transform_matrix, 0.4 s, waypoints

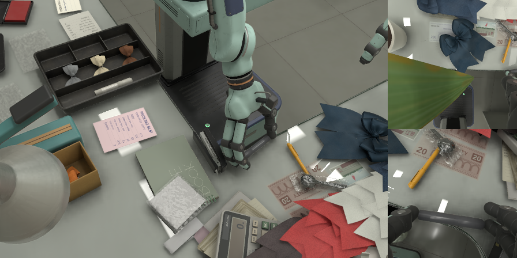R 578 -343 25, 47 3 -88, 19 -98 6, 106, tips 0 -66 177, 15 61 178, -15 64 178. L 635 -37 265, 0 0 -100, 0 -100 0, 152, tips 0 92 177, 15 -91 178, -15 -91 178. Camera 907 -821 838, -45 38 -81, 59 81 5
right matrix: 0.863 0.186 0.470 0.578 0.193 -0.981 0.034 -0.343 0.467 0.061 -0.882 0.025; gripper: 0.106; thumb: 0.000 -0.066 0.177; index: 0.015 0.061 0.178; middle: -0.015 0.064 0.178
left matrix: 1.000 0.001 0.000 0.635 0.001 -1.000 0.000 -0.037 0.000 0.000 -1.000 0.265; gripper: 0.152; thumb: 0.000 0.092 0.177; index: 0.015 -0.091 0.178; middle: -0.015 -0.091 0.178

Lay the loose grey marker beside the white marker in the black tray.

right matrix: 0.864 0.186 0.469 0.570 0.190 -0.981 0.040 -0.343 0.467 0.054 -0.882 0.047; gripper: 0.081; thumb: 0.000 -0.054 0.177; index: 0.015 0.049 0.178; middle: -0.015 0.051 0.179
